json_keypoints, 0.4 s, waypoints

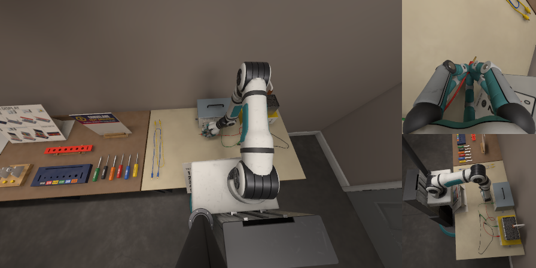R 480 124 864, 2 65 -76, 95 -25 -20, 7, tips 0 -12 145, 10 -4 145, 6 8 145, -6 12 146, -11 -5 146. Base. Camera 6 183 1792, 45 -3 -89, -7 -100 0
{"arm": {"points": [478.0, 45.5, 954.8, 467.2, 127.2, 866.6, 492.9, 120.3, 861.2], "thumb": [0.0, -11.6, 145.1], "index": [10.5, -3.8, 144.9], "middle": [5.8, 8.1, 144.8], "ring": [-6.4, 11.7, 145.8], "little": [-11.4, -5.5, 145.8]}, "base": [0.0, 0.0, 0.000]}

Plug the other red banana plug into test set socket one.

{"arm": {"points": [477.8, 45.1, 957.6, 470.2, 126.0, 868.8, 489.1, 120.9, 864.8], "thumb": [0.0, -9.4, 143.6], "index": [6.7, -2.2, 142.6], "middle": [3.2, 5.0, 142.4], "ring": [-3.9, 5.1, 142.3], "little": [-5.8, -1.6, 142.5]}, "base": [0.2, 0.0, 0.000]}
